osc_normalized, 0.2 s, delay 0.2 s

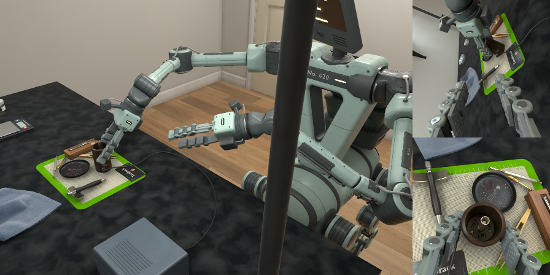R 712 -379 59, 58 -26 -77, -41 -91 0, 49. L 614 -126 170, 45 -82 -34, -64 -3 -77, 40. Camera 1125 486 644, -60 -61 -51, -71 70 -1

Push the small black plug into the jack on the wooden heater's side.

[0.000, 0.000, 0.000, 0.000, 0.000, 0.000, -0.23, 0.000, 0.000, 0.000, 0.000, 0.000, 0.000, 0.30]
